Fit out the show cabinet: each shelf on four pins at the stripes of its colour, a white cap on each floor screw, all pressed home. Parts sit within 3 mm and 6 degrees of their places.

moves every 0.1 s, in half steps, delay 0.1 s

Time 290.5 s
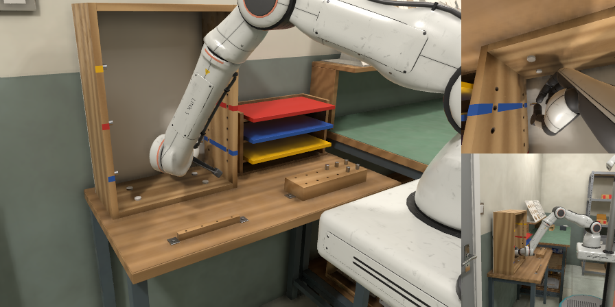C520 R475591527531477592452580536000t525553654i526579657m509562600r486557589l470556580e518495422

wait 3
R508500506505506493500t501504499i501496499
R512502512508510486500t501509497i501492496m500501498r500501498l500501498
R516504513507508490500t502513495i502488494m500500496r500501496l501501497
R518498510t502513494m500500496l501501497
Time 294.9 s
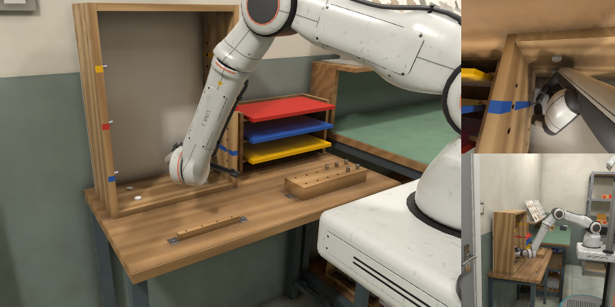C520 R480591531518464592461583540000t523554654i526579657m509564589r485561579l468560572e520498426

R503496499
hold
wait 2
R497498497t500505498i500495498r500500501l501499501
R490498493i500496498m500500501
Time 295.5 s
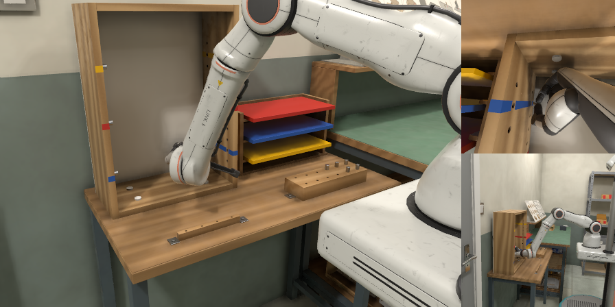C520 R480591531518464592461583540000t523554654i526579657m509564589r485561579l468560572e520497426

R483498488498502504500t501504498r500500501
R483496484492502508500m500499502r500499501l501499501
R486494481485504515500m500499502r500499502l501499502
R492494479480506522500
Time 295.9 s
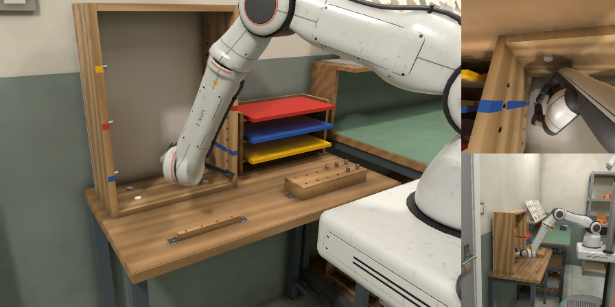C520 R476591529520467592459583539000t522554654i526579657m509564590r486561580l469559573e519497424

R497496477477508527500m500500501
R504498471475508528500
R508500466474510526500
R511500463474510526500t501505498i501495498r500500499l500501499
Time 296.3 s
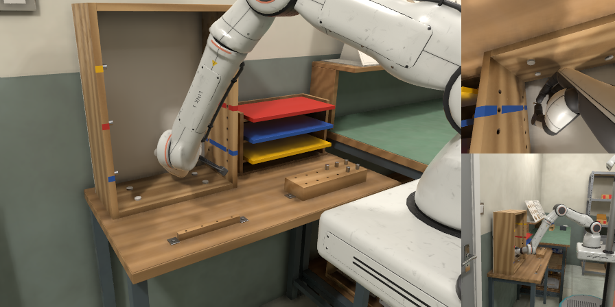C520 R475592524529487595445579528000t522554654i526579657m509563592r486560582l469558574e521488420

R514504462474510526500t500506497i501494497m500501499r500501498
R519504460474512526500m500501498
R522506459474512526500t501507497i502493497l501500499
R524506458472512525500i501493496
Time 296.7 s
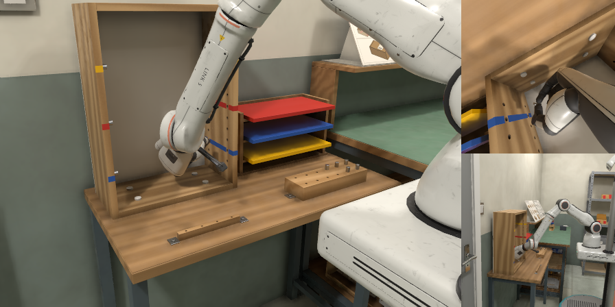C520 R478595515536512593432572517000t522554654i526579657m509564591r486561580l469559573e526477417

R528506460472514525500r499501499
R532506461472516525500i501493496m500500499
R536506461473516523500
R538506462473514521500
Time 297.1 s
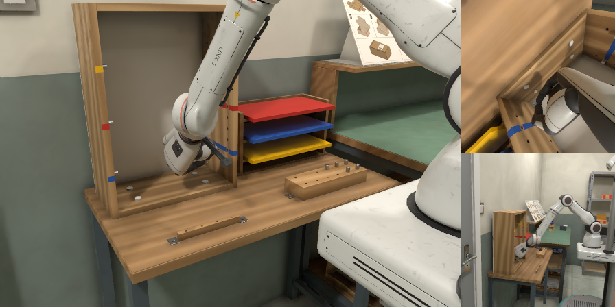C520 R484598506540537584421560511000t522554654i526579657m509564589r485561580l469559573e532468415

R541506465473516521500
R543506466471518522500
R545506467471518522500
R546506468472518520500
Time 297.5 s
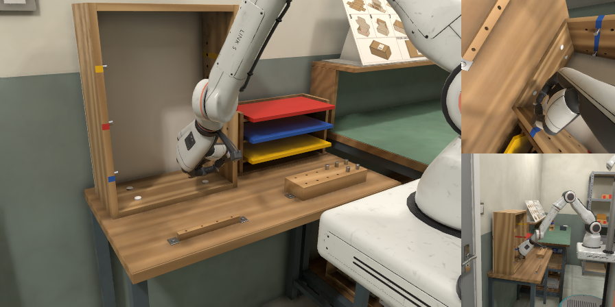C520 R491601497540560570413548509000t522554654i526579657m509564589r485561580l469559573e541461414

R548506470472518519500
R549506471472518520500
R549508473472520520500
R549508473472520520500
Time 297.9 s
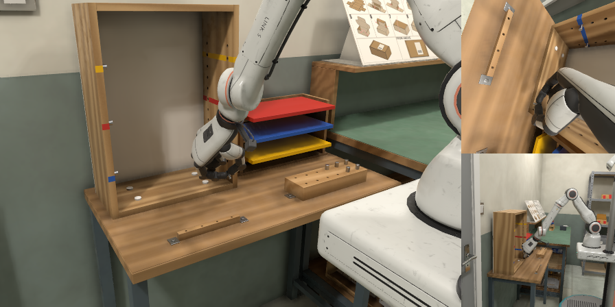C520 R499603490537576553408537511000t522554654i526579657m509564589r485561580l469559573e549455414

R547510477472520519500
R545512480474520519500
R545514482474520519500t501506497i501494497r500500499
R540512487474520519500t501507497i501493497
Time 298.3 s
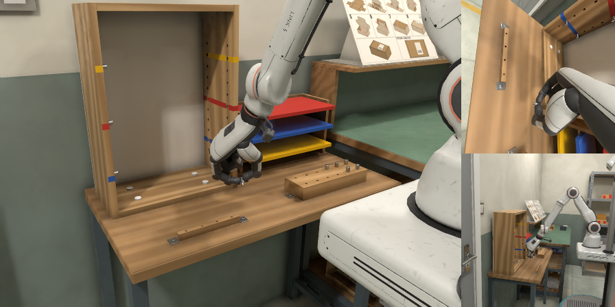C520 R509606483529591528405524519000t522554654i526579657m509564589r485561580l469559573e557453416

R536512492473520521500i501493496
R531512498475520522500
R526514505476522520500
R520516509476522520500t501506497i501494497l500501500
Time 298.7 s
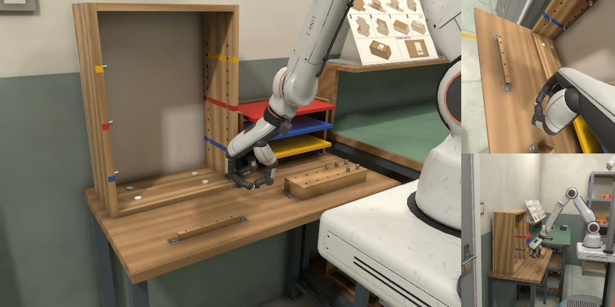C520 R516608480516598507405513530000t522554654i526579658m509564589r485561579l469559572e564454422

R515516515475520522500
R510516517475518522500t501505498i501495497
R508514517476518520500t502504498m500500501r500500501l501499501
R507514514479518519500t502503499i501496498m500499502
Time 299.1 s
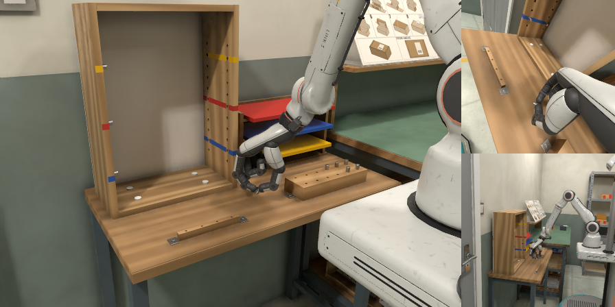C520 R518612482499599487409505542000t522554654i526579658m509564589r485561579l468560572e568459432

R504512511483514514500m500499503r500499502l501499502
R502510505486510512500m500499503r500499502l501499502
R502510501r500499502
R502510501499502502500
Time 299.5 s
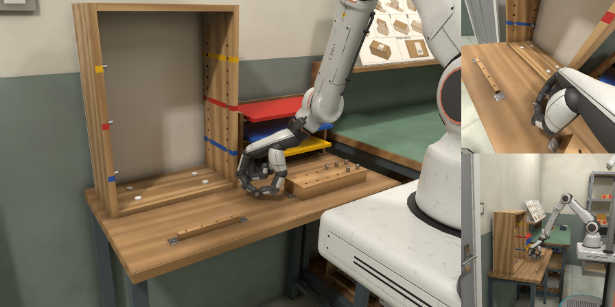C520 R518615484486596474414501551000t523553655i526579657m509563592r486560582l469558574e571466439

R500506500m500500501l501500501
R501504498
R501500498
hold
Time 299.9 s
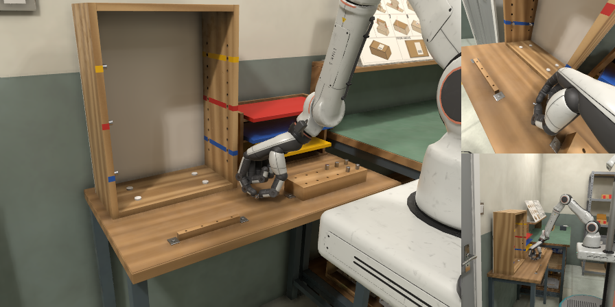C520 R518617484485595474414501552000t523553655i526579657m509563593r486560583l469558575e571467440

hold
hold
hold
R499498497
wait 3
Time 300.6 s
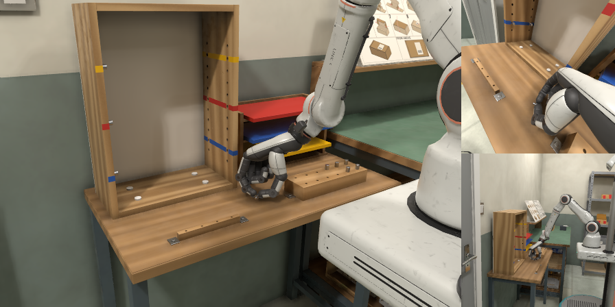C520 R518617484485595474414501552000t523553655i526579657m509563593r486560583l469558575e571467440

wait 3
R501500498
R503502499498500499500
R503504499
R502504501
R501504498
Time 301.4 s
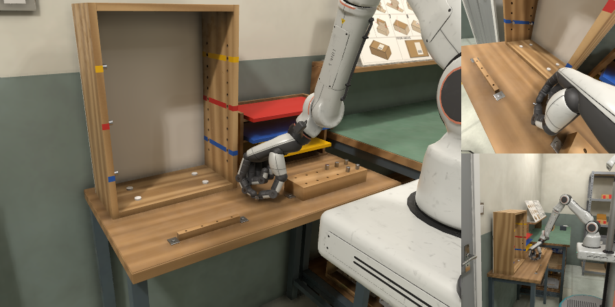C520 R518618484485595473414502552000t523553655i526579657m509563593r486560583l469558575e571468441

R501504498
R501506498
R501504498
R501504498
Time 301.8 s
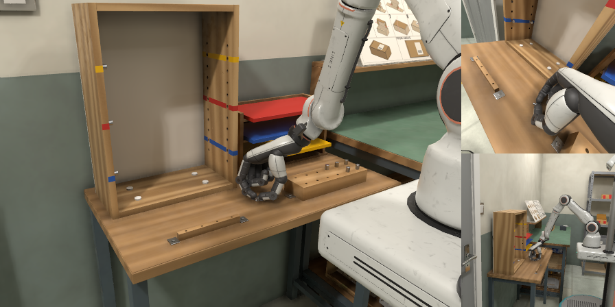C520 R518619484485595473414502552000t523553655i526579657m509563593r486560583l469558575e571469442

R501498498
hold
hold
hold
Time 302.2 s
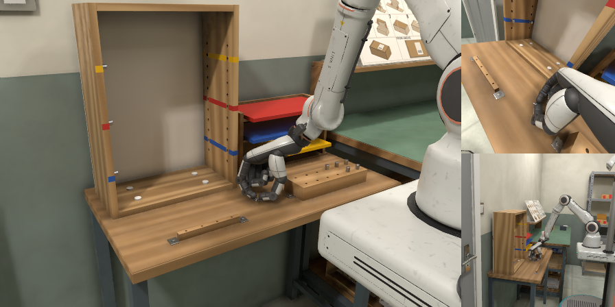C520 R518619484485595473414502552000t523553655i526579657m509563593r486560583l469558575e571469442

hold
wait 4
R501500498
R503502499502500501500
R503504499
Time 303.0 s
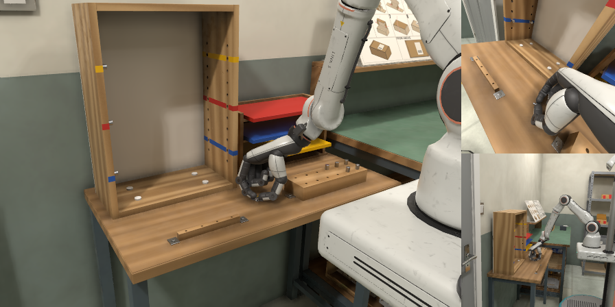C520 R518619484485595473414502552000t523553655i526579657m509563593r486560583l469558575e571469442

R501498498t500504498
Rt500505498m500500499r500500499l500500499
hold
Rm500501498r500501498l500501499
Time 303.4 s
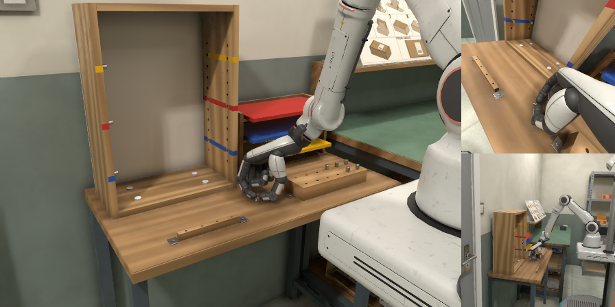C520 R518619484485595474414501552000t523553655i526579657m509563593r486560583l469558575e571469442

Rl501501499
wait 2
Rt501504498m500499501
Rr500499501l500499501
Rm500499502
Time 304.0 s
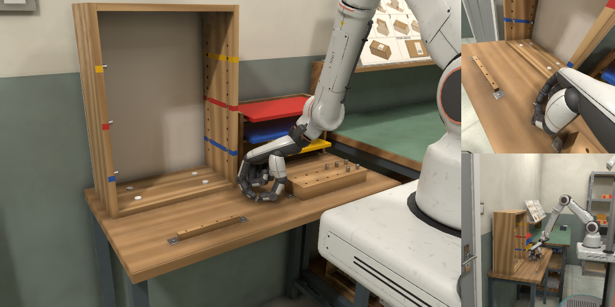C520 R518619484485595474414501552000t523553655i526579657m510563592r486561581l469559574e571469442

Rr500499502l501499502
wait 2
Rt500503499i500498499
Rt500501500i500499500l500500499
Rt500499500i500501500
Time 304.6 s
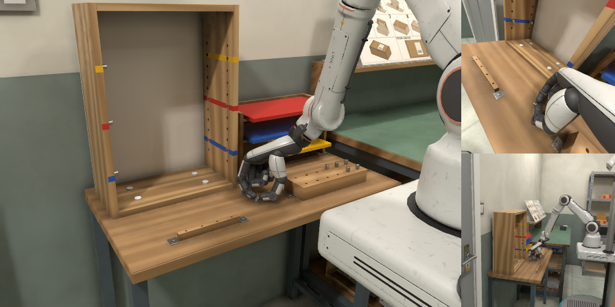C520 R518619484485595474414501552000t523553655i526579657m510563593r486559583l470558576e571469442

Rt500498500i500502500
Rt500497500i500502500
Rt500497500i500503500
Rt501494500i499507500m500500502r500499502l500499502
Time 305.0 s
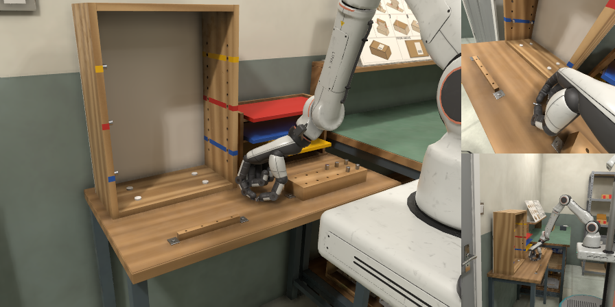C520 R518619484485595474414501552000t522552655i526581657m509563593r486559583l469557575e571469442

Ri499506499m500499507r500498504l500500504
Rt501497500m499500508r500497505l500499505
Rt501499500m499500508r500497505l501500504
Rm500500503r500499504
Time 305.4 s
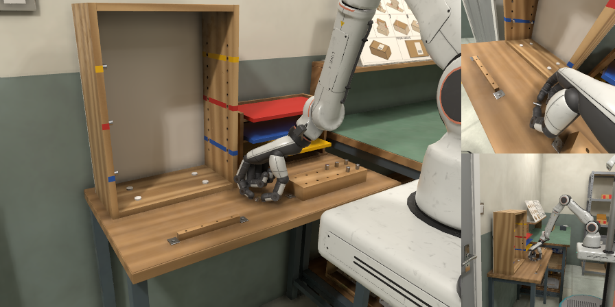C520 R518619484485595474414501552007t523546655i525588657m509562599r486557587l469557579e571469442

Rm500500503r500500503l501500502
Ri500499500m500500503r500501502l500500502
Rr500501502l500500502
R501496498r500501502l500500502
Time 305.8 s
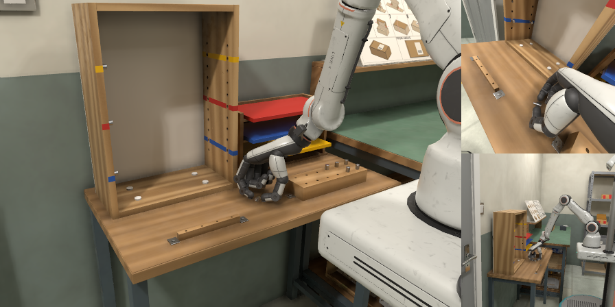C520 R518619484485595474414501552008t524546655i525588657m509562605r486556592l469557582e571469442

R501494498
R501490498l501499501
R503486499l501499501
R503482499
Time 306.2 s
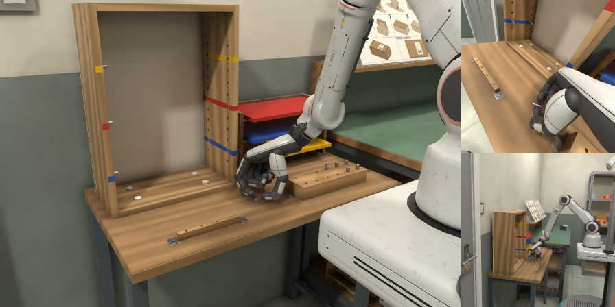C520 R518618484485595474414501552008t524546655i525588657m509562605r486557593l470556584e571468441

R502478501497500503500
R506478502493498506500
R518482508485498509500
R528488512478500515500
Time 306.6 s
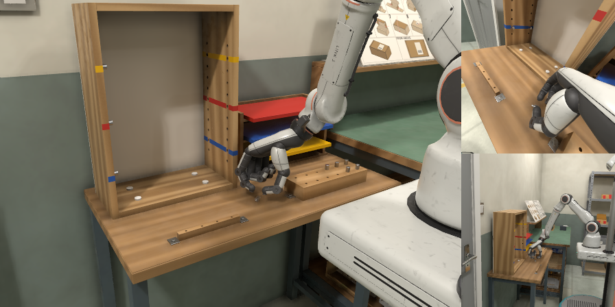C520 R519614484483594470414500551008t524546655i525588657m509562605r486557593l470556584e572466440

R532492516476502516500
R528494516477502514500
R518498514480502511500
R509504508485502509500
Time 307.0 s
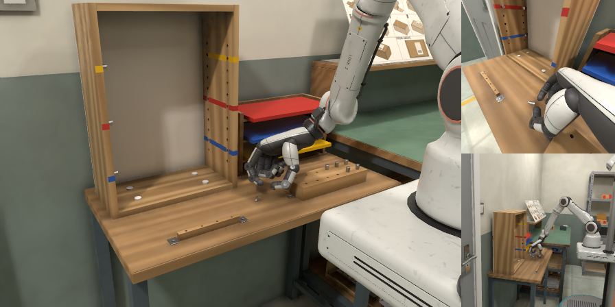C520 R525612487473585455414500552008t524546655i525588657m509562605r486557593l470556584e579473446

R503508503
R500510500497502501500
hold
R501502498
